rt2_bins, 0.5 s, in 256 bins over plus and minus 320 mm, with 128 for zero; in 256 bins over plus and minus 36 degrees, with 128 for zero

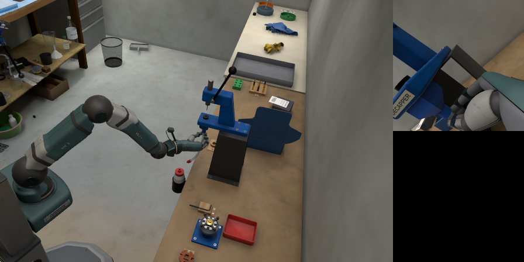R 702 -335 206, 99 12 -3, 11 -98 -15, 5, tips 12 37 125, 19 55 126, 4 58 126. Base. Camera -254 -847 1169, 65 38 -66, 56 -82 9

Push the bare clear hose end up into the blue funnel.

0 128 128 125 120 128 128 255 128 128 128 128 128 128 128 128 128 128 128 128
